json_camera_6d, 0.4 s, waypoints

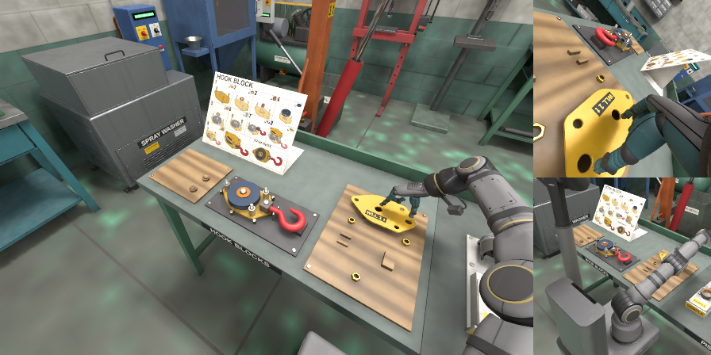R 395 94 688, 1 72 69, -84 -37 39, 49, tips 13 -4 104, 13 79 107, 5 36 62. Base. Camera 589, 0 -72 -70
{"arm": {"position": [0.395, 0.094, 0.688], "rotation": [-0.538, 0.586, -0.606, -0.843, -0.366, 0.395], "gripper": 0.049, "thumb": [0.013, -0.004, 0.104], "index": [0.013, 0.079, 0.107], "middle": [0.005, 0.036, 0.062]}, "base": [0.000, 0.000, 0.000]}

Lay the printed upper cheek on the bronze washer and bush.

{"arm": {"position": [0.392, 0.108, 0.690], "rotation": [-0.554, 0.579, -0.599, -0.833, -0.376, 0.407], "gripper": 0.049, "thumb": [0.013, -0.004, 0.105], "index": [0.012, 0.083, 0.106], "middle": [0.005, 0.036, 0.062]}, "base": [0.000, 0.000, 0.000]}
